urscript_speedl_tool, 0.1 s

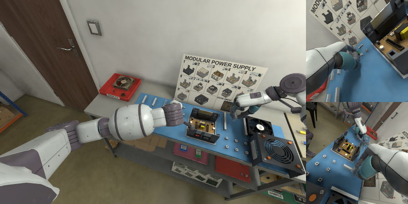R 438 564 408, -1 100 0, -95 -1 32, 0, tips 22 45 153, 24 74 154, 9 56 78. L 106 642 459, -15 97 17, -36 11 -93, 0, tips 44 -95 117, 40 -137 150, 8 -50 80. Base. Head 14 48. Camera 1517, 0 75 67, 100 0 0

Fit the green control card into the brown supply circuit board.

speedl(in_tool([0.000, 0.000, 0.000, 0.00, 0.00, 0.00]), a=5) # right
rq_move(255) # right
set_thumb([0.014, 0.001, -0.006]) # right
set_index([0.000, 0.000, 0.000]) # right
set_middle([0.000, 0.000, 0.000]) # right
speedl(in_tool([-0.016, 0.019, 0.001, 0.00, 0.00, 0.00]), a=5) # left
rq_move(255) # left
set_thumb([0.000, 0.000, 0.000]) # left
set_index([0.000, 0.000, 0.000]) # left
set_middle([0.000, 0.000, 0.000]) # left
set_base([0.000, 0.000, 0.00])
set_head([0.00, 0.00])
